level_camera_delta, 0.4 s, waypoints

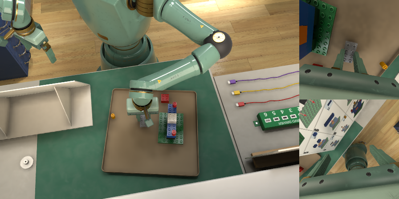R -415 761 619, 0 100 0, -86 0 52, 110. L -47 945 440, -1 100 -1, -100 -1 -5, 24. Base. Camera 978, -2 88 48, 100 2 0

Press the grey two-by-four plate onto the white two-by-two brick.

R500500500500500500500 L524434493500500500476 B500500500
